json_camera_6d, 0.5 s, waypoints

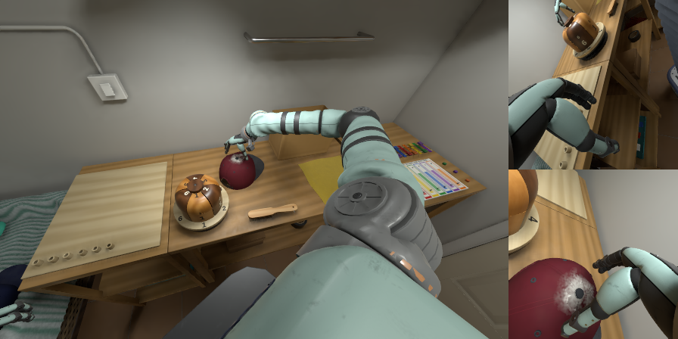R -77 -63 727, -4 67 74, -90 -34 27, 81, tips 13 -11 103, 18 88 105, 3 90 105. L -497 334 335, -4 67 74, -46 65 -61, 61, tips 13 -2 104, 17 -76 105, 3 -76 106. Base. Head -41 46. Camera 1438, 4 -66 -75
{"right": {"position": [-0.077, -0.063, 0.727], "rotation": [-0.434, 0.656, -0.618, -0.900, -0.343, 0.267], "gripper": 0.081, "thumb": [0.013, -0.011, 0.103], "index": [0.018, 0.088, 0.105], "middle": [0.003, 0.090, 0.105]}, "left": {"position": [-0.497, 0.334, 0.335], "rotation": [0.887, 0.367, -0.281, -0.460, 0.646, -0.610], "gripper": 0.061, "thumb": [0.013, -0.002, 0.104], "index": [0.017, -0.076, 0.105], "middle": [0.003, -0.076, 0.106]}, "base": [0.000, 0.000, 0.000], "head": [-0.717, 0.796]}

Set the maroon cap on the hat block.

{"right": {"position": [-0.077, -0.042, 0.747], "rotation": [-0.436, 0.655, -0.618, -0.899, -0.345, 0.268], "gripper": 0.081, "thumb": [0.013, -0.011, 0.103], "index": [0.018, 0.089, 0.105], "middle": [0.004, 0.090, 0.106]}, "left": {"position": [-0.497, 0.334, 0.336], "rotation": [0.890, 0.364, -0.275, -0.454, 0.654, -0.605], "gripper": 0.061, "thumb": [0.013, -0.003, 0.104], "index": [0.017, -0.076, 0.105], "middle": [0.004, -0.077, 0.106]}, "base": [0.000, 0.000, 0.001], "head": [-0.716, 0.795]}
